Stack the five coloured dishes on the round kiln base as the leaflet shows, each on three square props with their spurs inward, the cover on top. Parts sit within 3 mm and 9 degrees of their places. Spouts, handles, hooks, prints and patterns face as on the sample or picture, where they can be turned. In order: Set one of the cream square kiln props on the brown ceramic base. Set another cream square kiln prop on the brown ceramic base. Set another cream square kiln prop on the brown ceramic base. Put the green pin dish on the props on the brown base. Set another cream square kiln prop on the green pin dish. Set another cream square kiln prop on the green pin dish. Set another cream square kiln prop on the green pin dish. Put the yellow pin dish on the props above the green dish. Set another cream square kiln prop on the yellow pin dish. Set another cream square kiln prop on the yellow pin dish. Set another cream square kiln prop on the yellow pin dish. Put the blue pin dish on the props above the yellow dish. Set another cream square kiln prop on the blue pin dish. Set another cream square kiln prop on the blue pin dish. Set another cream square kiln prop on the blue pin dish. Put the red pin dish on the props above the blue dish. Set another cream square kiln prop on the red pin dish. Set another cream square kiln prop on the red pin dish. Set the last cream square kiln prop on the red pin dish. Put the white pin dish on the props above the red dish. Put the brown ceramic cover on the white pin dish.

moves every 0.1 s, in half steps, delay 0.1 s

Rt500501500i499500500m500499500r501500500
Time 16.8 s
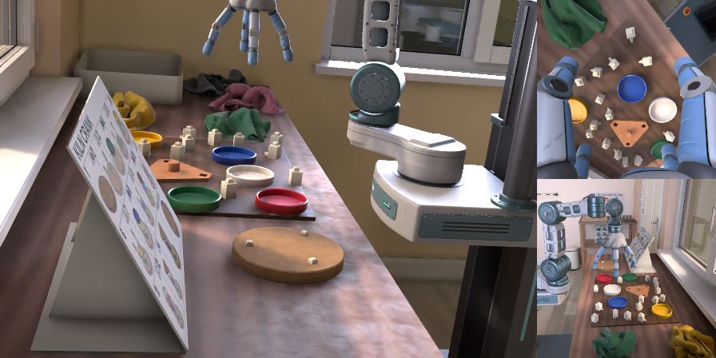C518 R494563680500600500513500401161t500407658i593500658m500593658r407500658e564507667

R498506502t500512500i488500500m500488500r512500500e503500508
R498516504e510502519
R501534512t500511499i489500499m500489499r511500499e510502521
R500556520t500511499i490500499m500490499r510500499e506500518
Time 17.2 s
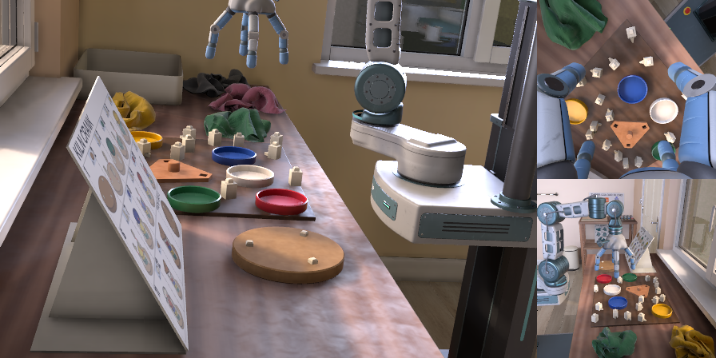C518 R494566680500600500513500401146t500418658i583500658m500583658r417500658e565507669

R497578528500502500500t500512500i489500500m500489500r511500500
R495596535500504500500t500512500i488500500m500488500r512500500
R496604537t500513500i488500500m500488500r512500500
R498608536t500512500i488500500m500488500r512500500
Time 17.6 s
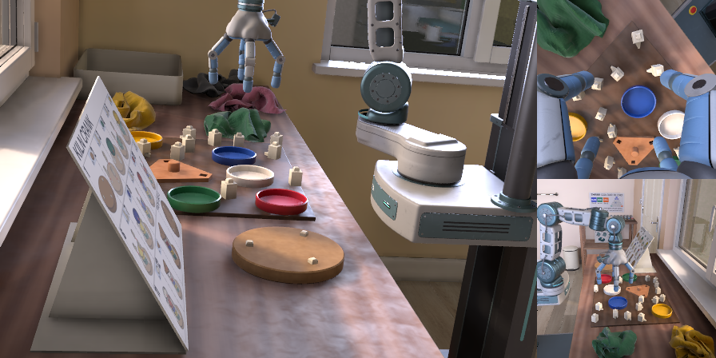C518 R494583687501600500511500401119t500432657i570500658m500570658r430500658e564508672

R497600532500502502500t500512500i488500500m500488500r512500500
R499586526t500512500i488500500m500488500r512500500
R498564516t500512500i488500500m500488500r512500500
R499542508t500512500i488500500m500488500r512500500
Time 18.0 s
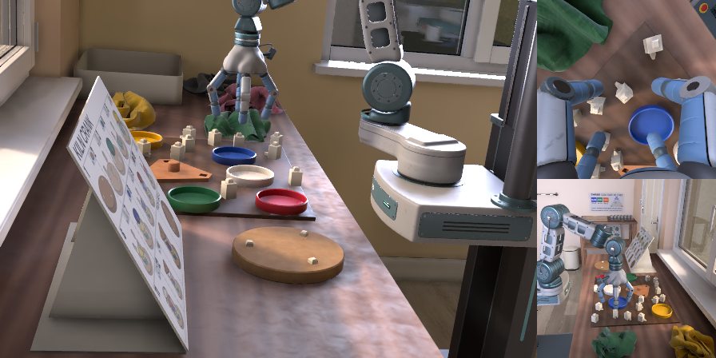C518 R493601692501600499510499401093t500446657i558500658m500558658r442500658e558510676

R498522504t500512500i488500500m500488500r512500500
Rt500512500i488500500m500488500r512500500
Rt500505500i488500500m500488500r512500500
Rt500504500i494500500m500494500r506500500
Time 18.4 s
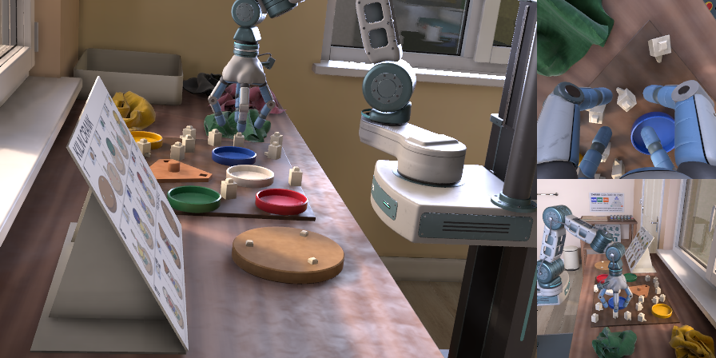C518 R493607694500600500510500401061t500463657i542500658m500542658r458500658e555510677

Ri495500500m500495500r505500500
R500502500500502500500t500505499i495500498m500495498r505500498
R502510500t500505500i494500500m500494500r506500500
R502522502t500505500
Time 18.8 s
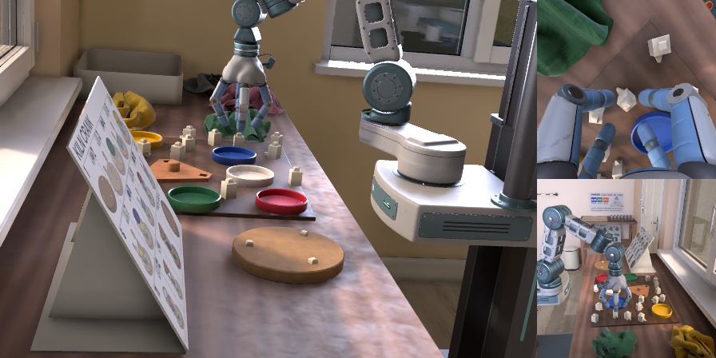C518 R493608694500600500510500400050t500466657i535500657m500535657r465500657e555510677

R502534502t500504501i497500501m500497501r503500501
R502540502t500505500i495500500m500495500r505500500
R502532500t500505500i495500500m500495500r505500500
R500522500t500506500i495500500m500495500r505500500
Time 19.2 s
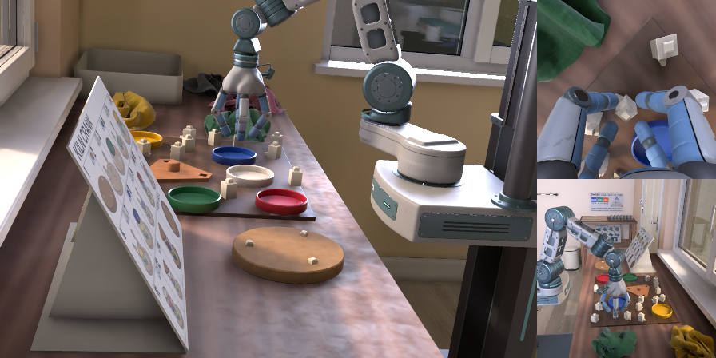C518 R493615694500600500509500400038t500472658i530500658m500530658r470500658e553511678

R500510500t500505500i495500500m500495500r505500500
R500504500t500505500i495500500m500495500r505500500
Rt500505500i495500500m500495500r505500500
Rt500505500i495500500m500495500r505500500
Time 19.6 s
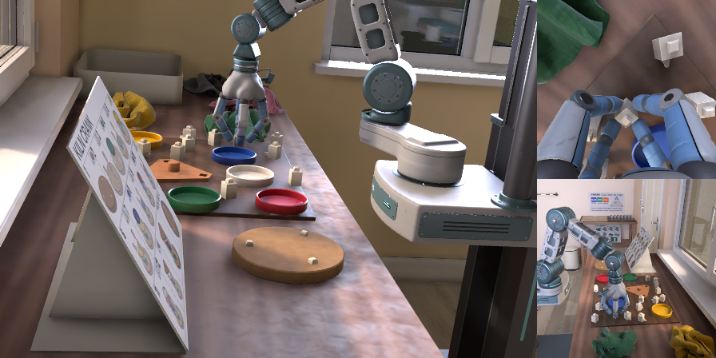C518 R493617694500600500509500400026t500479658i524500658m500524658r476500658e551512678

Rt500505500i495500500m500495500r505500500
Rt500501500i495500500m500499500r505500500
Ri495500500r500500499
Rt500504498i497500498m500495498r504500498
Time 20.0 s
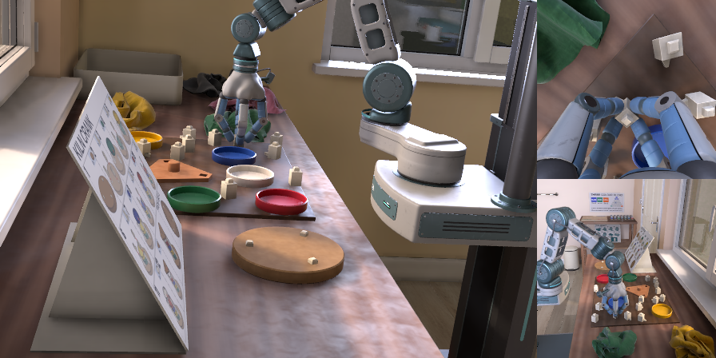C518 R493617694500600500509500400022t500482658i519500658m500522658r479500658e551512678

Rt500508496i492500495m500489495r510500495
R500498500t500511495i487500493m500484493r516500493
R500490500t500508496i490500495m500487494r513500494
R500476500r512500495
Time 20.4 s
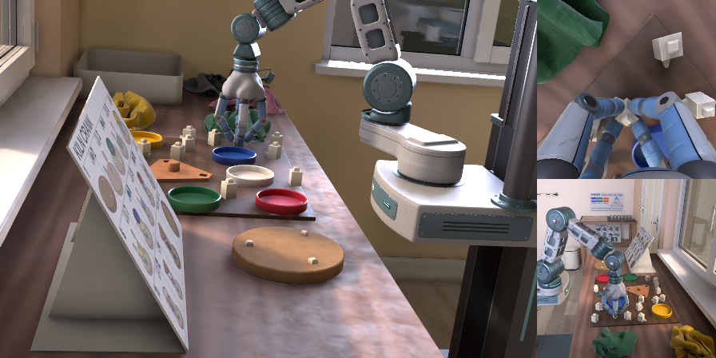C518 R493617694500600500509500400019t500483657i518500657m500521658r480500657e551512678

R502456498t500508497
R503442488
R508438459500498500500
R513446428t500509496i489500495m500486494r513500494
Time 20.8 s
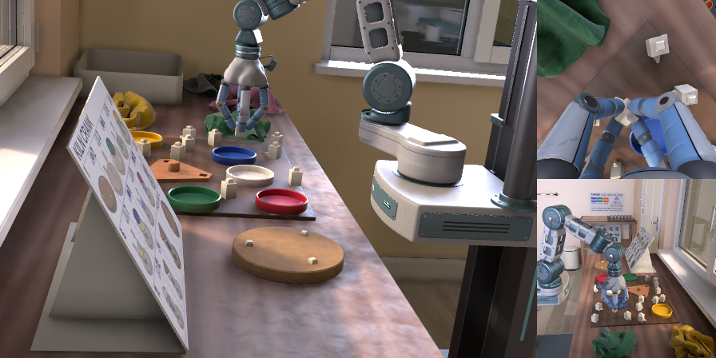C518 R494609693500600500509500400019t500483658i518500657m500521658r480500658e556510677

R519464404500494500500t500510495i487500494m500485493r515500493
R522482393500492498500t500511495i486500493m500483492r516500492
R523494389500490498500
R523498389500490498500
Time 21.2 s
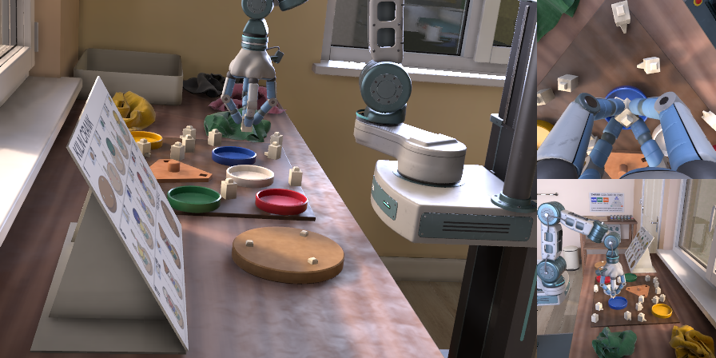C518 R498600672500600500514500401018t500483658i518500657m500521658r480500658e564507670

R523498389500490500500
R523498387498490500500
R523500387498488500500
R523500389498488498500
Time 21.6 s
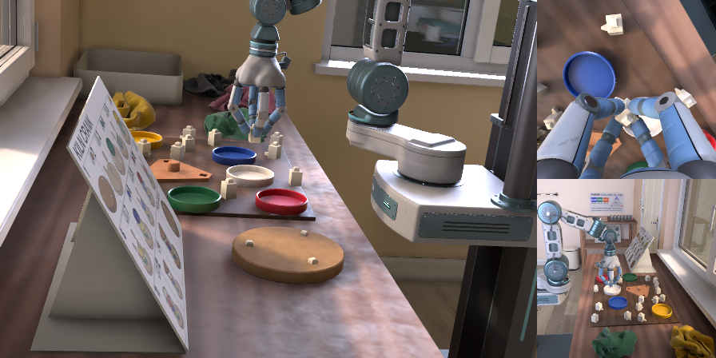C518 R503600648499600500521501402018t500483658i518500657m500521658r480500658e568507665

R523500389500490498500
R523498389500490498500e478500480
R523498389498488500500
R523498389498488500500
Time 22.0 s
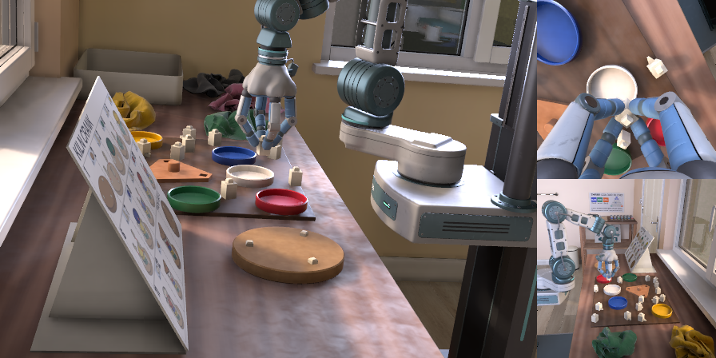C518 R508600625500600501529501404018t500483658i518500657m500521658r480500658e565507660

R521498387498490500500
R521500387498490498500t500507497i491500496m499488495r512500495
R523500389498490498500m499488495
R523498389500488500500t500508496i490500495m499487494r513500494
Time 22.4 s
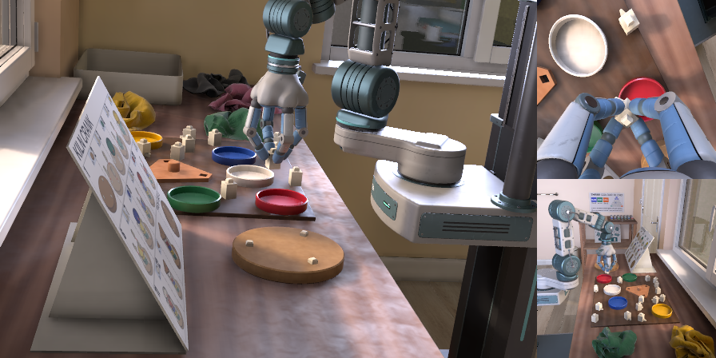C518 R512600604500600500535500406019t500483658i518500657m500521658r480500658e559507652

R523498389500488500500m499487494r512500494
R523498389498490500500m499487494
R523500389498490500500m499487494r513500494
R523500389498490500500m499487494
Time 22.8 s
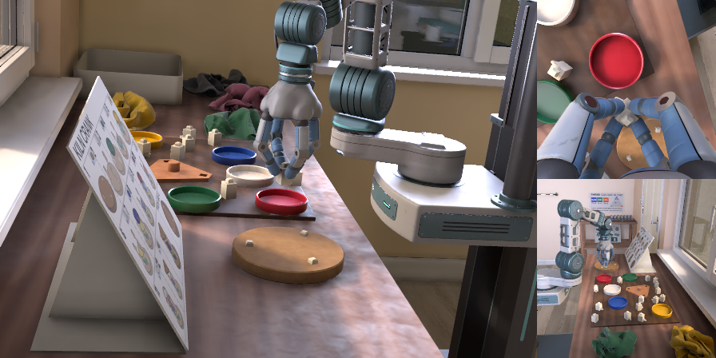C518 R517599578500600500543500410019t500483658i518500657m500521658r480500658e552508638

R523500389498490500500
R521498389498490500500t500509496i489500495m499486493r513500493
R523498389500488500500m499485493r514500493
R523498389500490500500m499485493
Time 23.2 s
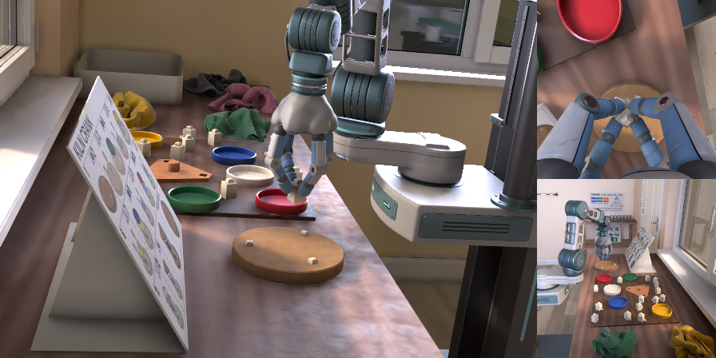C518 R522599558500600500549500413019t500483658i518500657m500521658r480500658e549510620

R521500391498492500500i488500494m499485493
R520504398498494500500m499484493r515500493
R518508414498496500500t500511495i486500493m499483492r516500492
R516512434m499483492
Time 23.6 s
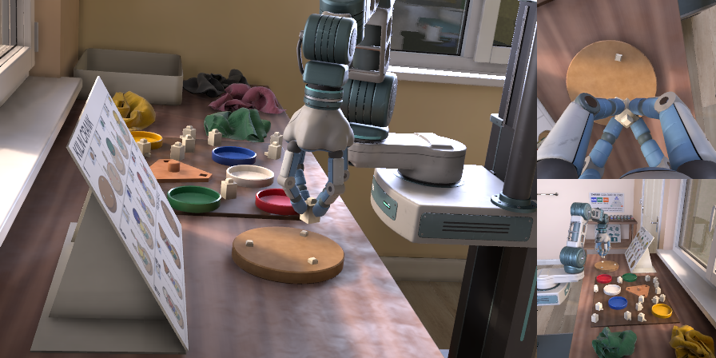C518 R526600535501600501555500416018t500483658i518500657m500521658r480500658e547514600

R508514461m499483492
R504514480m499483492
R501508492
hold
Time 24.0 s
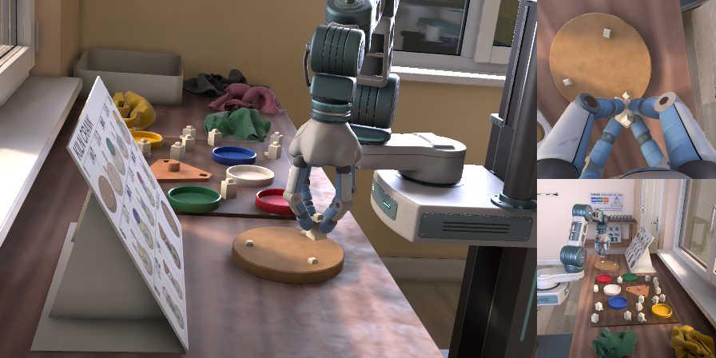C518 R529603525500600500555500417018t500483658i518500657m500520658r480500658e548517591

R500500502m499483492
Rm499483492
Rm499483492
R500502502m499483492
R498508502500498500500m499483492
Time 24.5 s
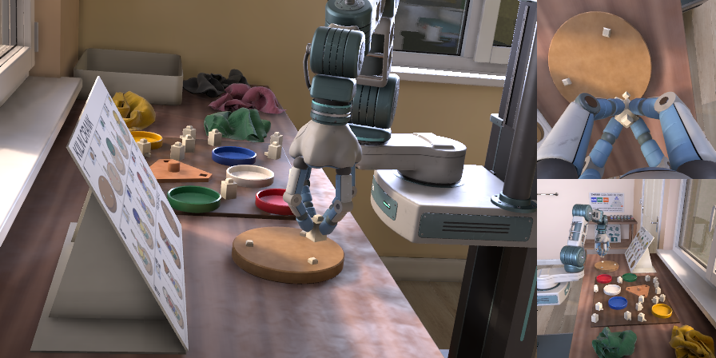C518 R529603525500600500555500417018t500483658i518500657m500520658r480500658e548517591

R498518502m499483492
R498530502500498500500m499483492e494512497
R498534502m499483492
R498530502500498500500m499483492
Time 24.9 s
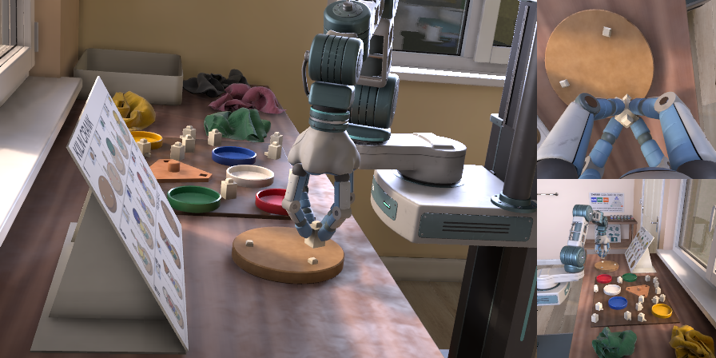C518 R528607525500600500556500417018t500483658i518500657m500520658r480500658e547518591

R500524500m499483492
R502518500m499483492
R500514500m498483492
R500512500m498483492
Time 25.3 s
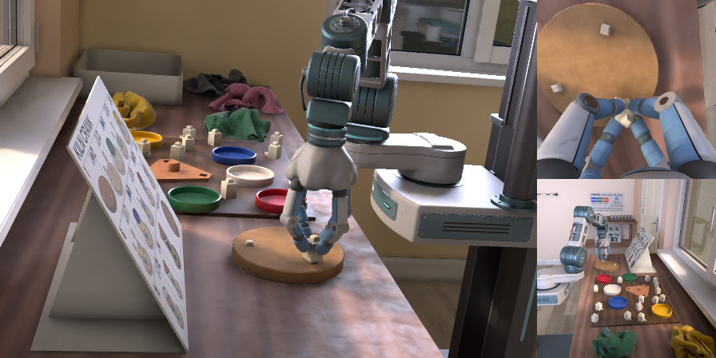C518 R528612525500600500557500418018t500483658i518500657m500520658r480500658e546520590

R500508500t500507497i491501496m498488494r512501494
Rm498488494
R500502500t500508496i490501495m498487494
Rm498487494
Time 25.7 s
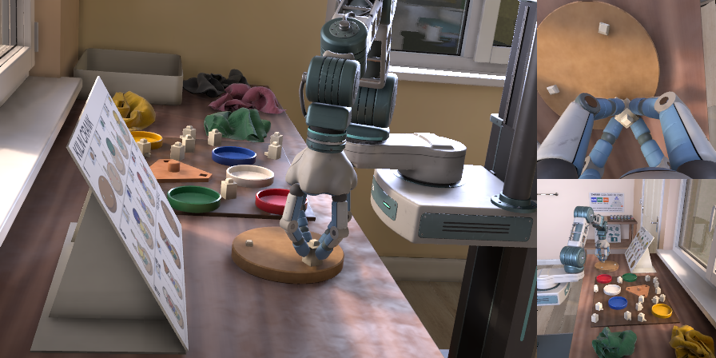C518 R528614525500600500557500418019t500483658i518500657m500521658r480500657e546520589

Ri489501495m498486494r513501494
Rt500506497i492500496m499489495r510500495
R500500500t500502499i498500499m500497499r503500499
R500496500t500499500i501500500m500501500r499500500
R500488500t500497500i503500500m500504500r497500500
R498476502t500494500i505500500m500505500r495500500
R497458508t500482499i517500500m500516499r483500499
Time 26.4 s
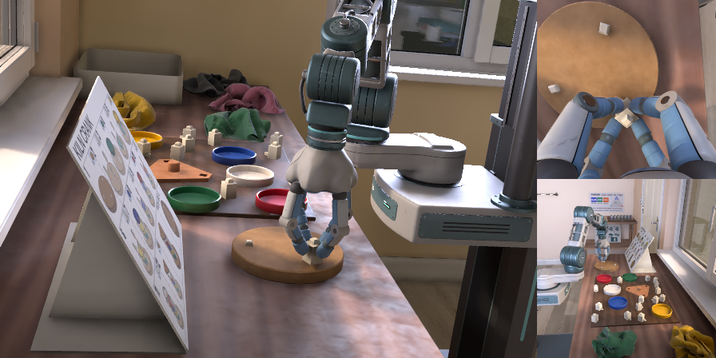C518 R528612525500600500557500418024t500481658i520500657m500523658r478500658e546520589

R490446523t500485500i514500500m500512500r487500500
R477450554m500508500r491500500
R464466584r498500500
R458482601500502500500
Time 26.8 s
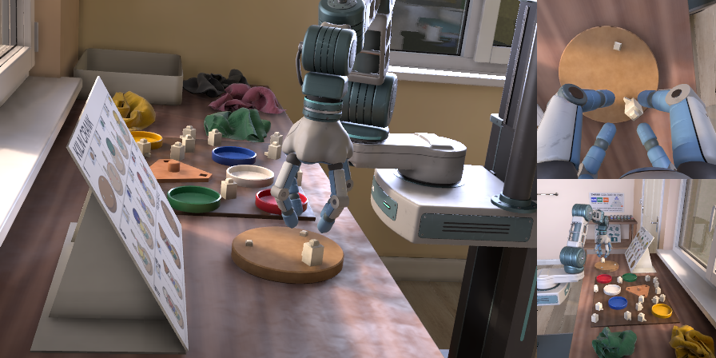C518 R525602533500600500557500418051t500465658i534500657m500535658r465500658e546516596

R456494605
R456500605502502500500
R456502605502504500500
R456502605
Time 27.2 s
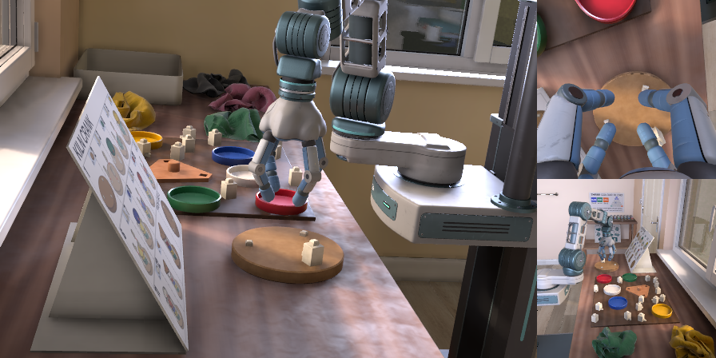C518 R516601555500600499556500417052t500465658i535500657m500535658r465500658e546512614

R456502605
R456502605500502500500
R456504605502504500500
R456502605502504500500
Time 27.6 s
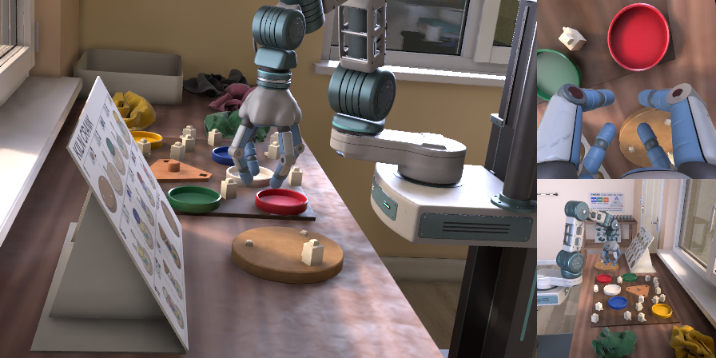C518 R506602577500600499554499416052t500465658i535500657m500535658r465500658e546509629

R456502605
R456502607500504500500
R456502605
R456504605
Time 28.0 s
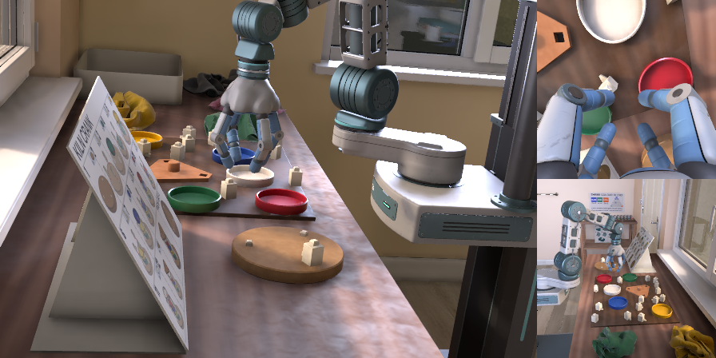C518 R497602599500600499552499414052t500465658i535500657m500535658r465500658e548509641

R456504605502502500500
R456502605502504500500
R458502603502504502500
R458502603500504502500
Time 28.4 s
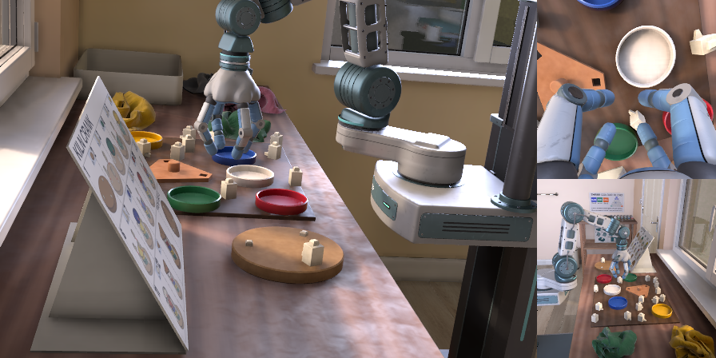C518 R489603618501600500551499414052t500465658i535500657m500535658r465500658e547509649

R456502605e484508540
R456502607500504500500
R456502605
R456502603502502502500
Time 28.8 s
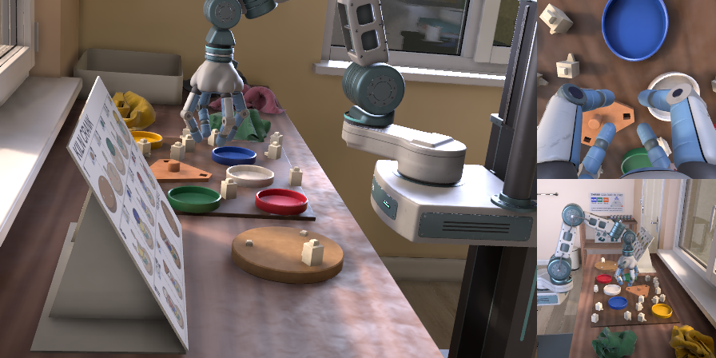C518 R480603641501600499549499413052t500465658i535500657m500535658r465500658e544510657

R456504605502502502500
R456504605500504502500
R457506599
R464510586502502500500
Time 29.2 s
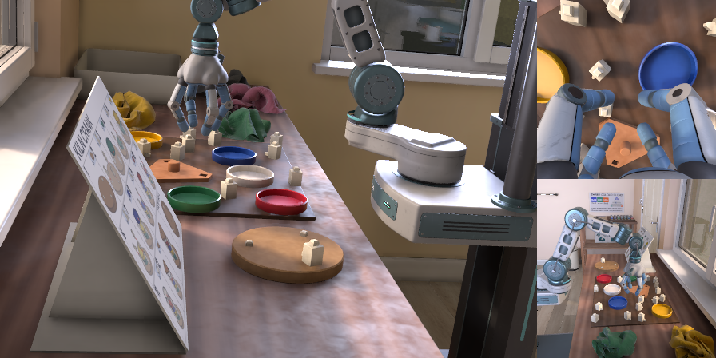C518 R469604665500600499547499412052t500465658i535500657m500535658r465500658e538514664

R472514567
R482518542
R490516521
R497508508
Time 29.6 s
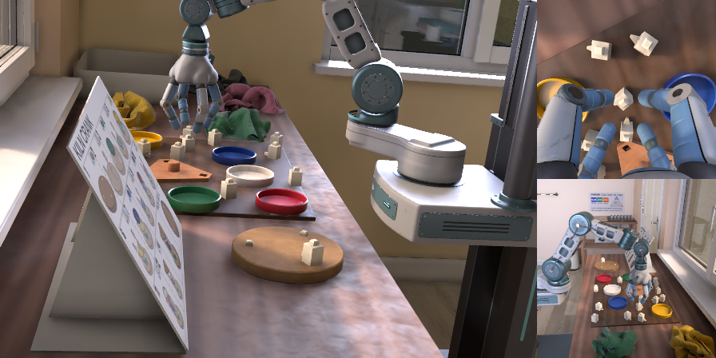C518 R465607677501600500546499411052t500465658i535500657m500535658r465500658e532518669

hold
hold
R500502498t500502500i499500500m500498500r501500500
R498512500500502500500t500505500i495500500m500494500r505500500
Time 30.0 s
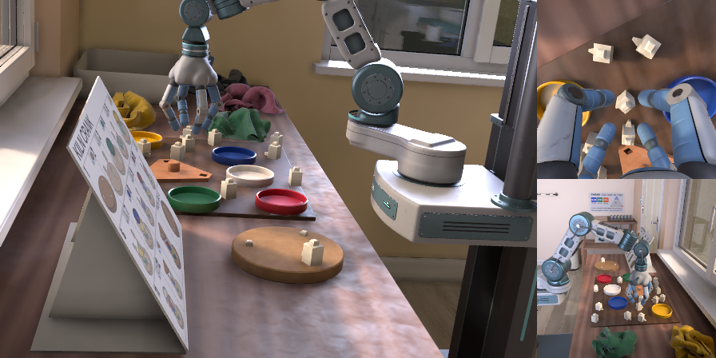C518 R464608678500600500546500411052t500465658i535500657m500535658r465500658e531518669

R498522500t500505500
R498532500500504500500t500505500i495500500m500494500r505500500
R498536500t500505500i495500500m500494500r505500500
R500534500500502500500t500505500i495500500m500494500r505500500
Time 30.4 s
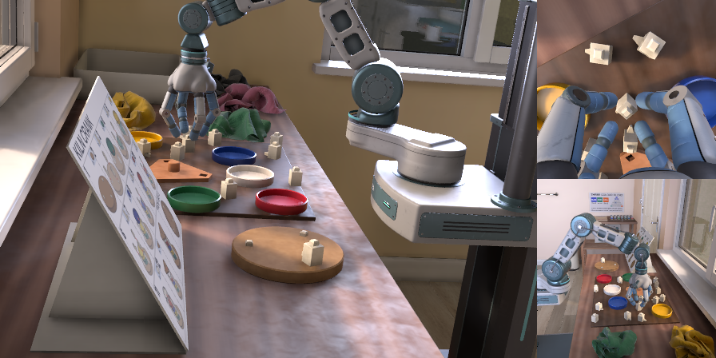C518 R464612678500600500545500411041t500470658i531500657m500530658r470500658e530519670

R500524500t500505500i495500500m500494500r505500500
Rt500505500i495500500m500494500r505500500
Rt500505500i495500500m500494500r505500500
R500500500t500506500i495500500m500494500r505500500
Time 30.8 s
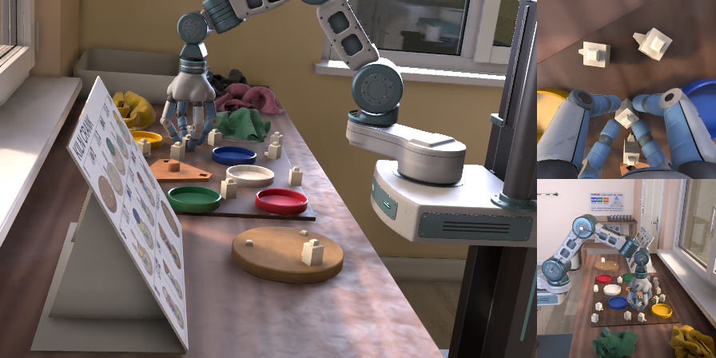C518 R464617678500600500544500410028t500476658i525500657m500523658r475500658e528521670

Rt500506500i495500500m500494500r505500500
Rt500501500i495500500m500499499r505500500
Ri495500500r503500500
Rt500506497i495500497m500491496r506500497
R502500500t500510495i490500494m500485493r511500494
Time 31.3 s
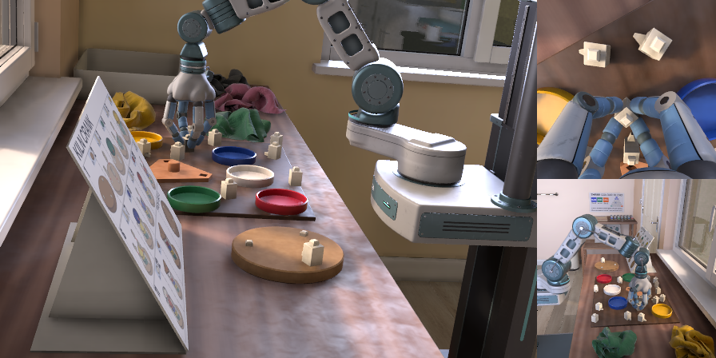C518 R464617678500600500544500410022t500480658i520500658m500520658r480500658e528520670

R502492500t500513494i485500491m500481491r516500491
R500478500r515500492
R500458498i486500493
R503442490t500511495
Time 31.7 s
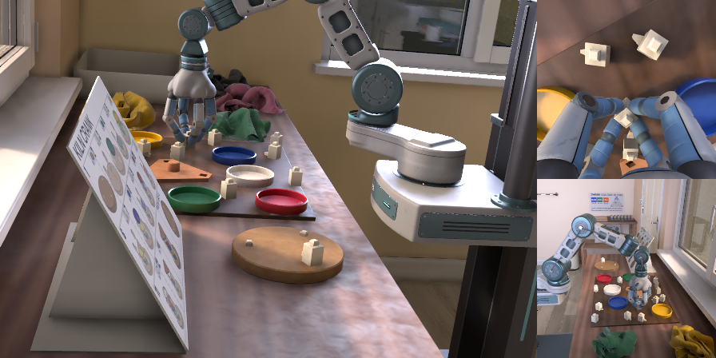C518 R464614678500600500544500410018t500481657i519500657m500519658r481500657e529520670

R518436462500498500500
R534442432500494500500
R544462411500490500500
R548482401500486500500
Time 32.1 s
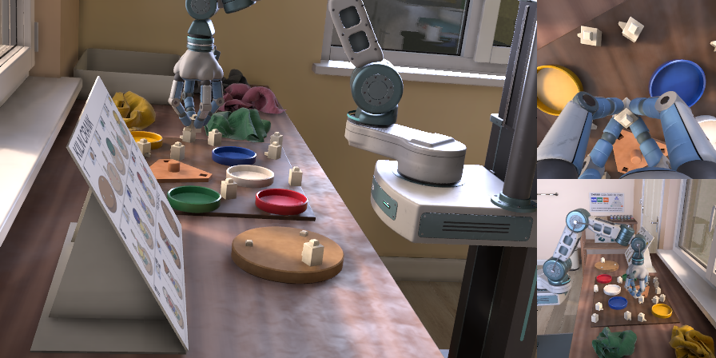C518 R468602669500600500546500411018t500481657i519500657m500518658r481500657e536515666

R550494397500484498500
R552498394500482498500
R552500396498482498500
R552498396498482498500e528492481
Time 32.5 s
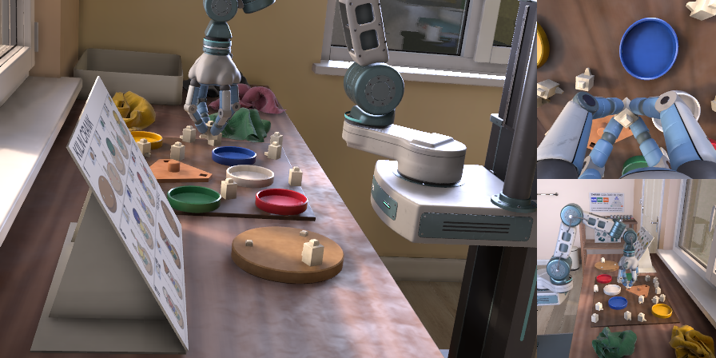C518 R478601650500600501555501417018t500481657i519500657m500518658r481500657e545510659

R552498396500482500500
R552498398500482500500
R550498397498482498500
R550498397498482498500
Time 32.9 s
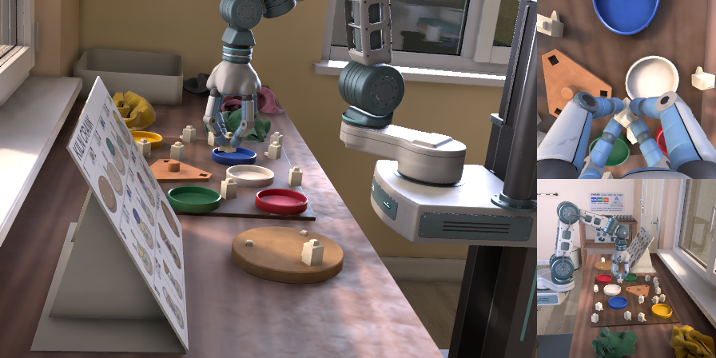C518 R489601628499600501566501425018t500481657i519500657m500518658r481500657e551508654

R552500396500482498500
R552500396500480500500
R550500397500480498500
R550498397498482498500
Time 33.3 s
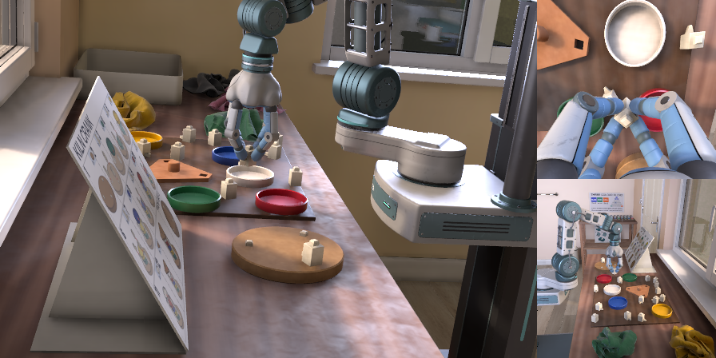C518 R501601604500600501576501436018t500481657i519500657m500518658r481500657e552508648

R552498396498482500500
R552498396500482500500
R552498396500482500500
R550500397500482498500
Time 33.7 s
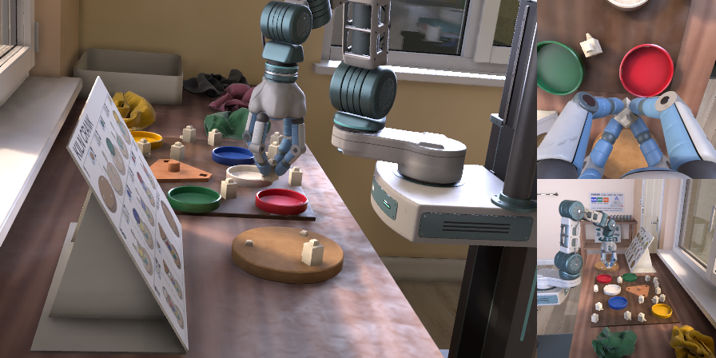C518 R510600584500600500583501445018t500481657i519500657m500518658r481500657e550508638

R550500401498484498500
R547502403498486500500
R540506418
R532512435500496500500
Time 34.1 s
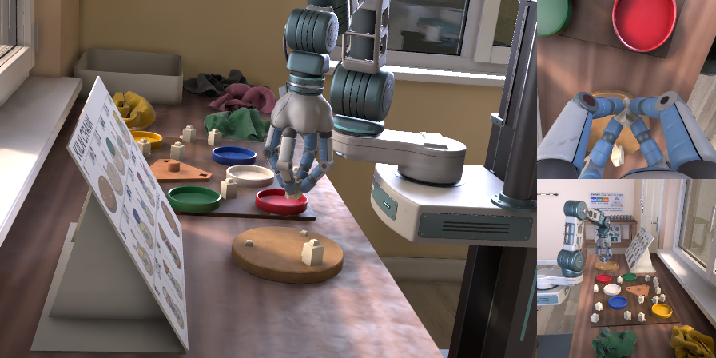C518 R522600561500600500590500456018t500481657i519500657m500518658r481500657e549509624

R520516460
R510516479
R503508494498500500500
hold
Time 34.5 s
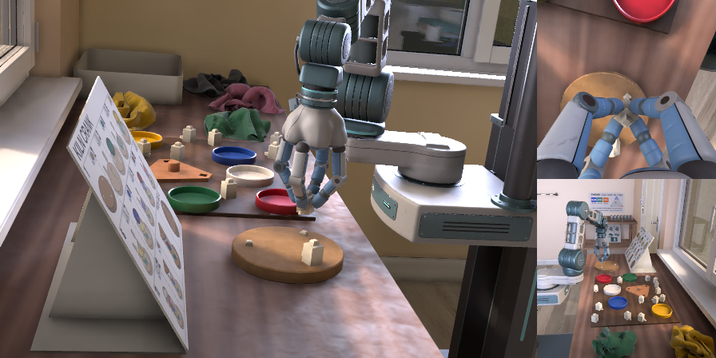C518 R526603553500600501590500456018t500481657i519500657m500518658r481500657e549511616

R500500500
R500500500
hold
R500502500
R500508500
R500516500
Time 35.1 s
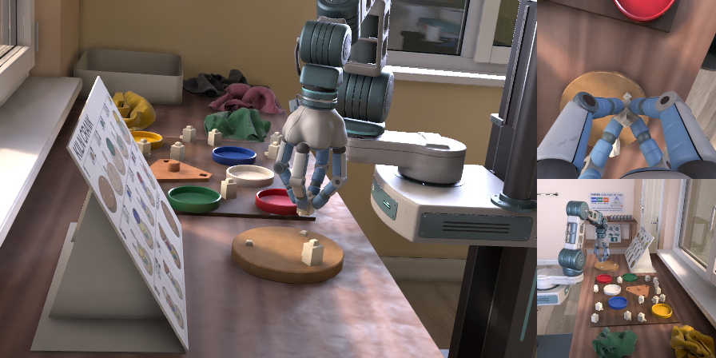C518 R526604553500600500590500457018t500481657i519500657m500518658r481500657e549511616

R500526500500498500500
R502530502
R502530500m500483492r516500492
R500524500
